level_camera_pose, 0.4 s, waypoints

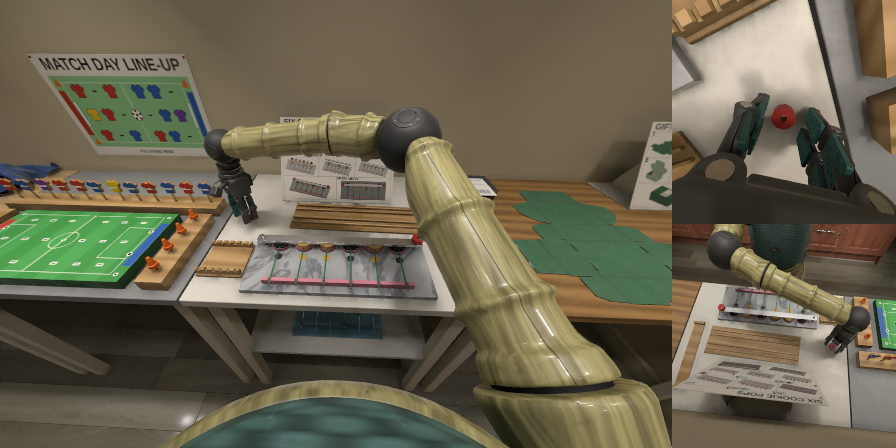R -306 468 595, 0 100 0, -75 0 66, 48. Camera 503, 0 66 76, 100 0 0
R424617399500600500425500566048

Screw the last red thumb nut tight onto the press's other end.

R423619399501600500425500566048
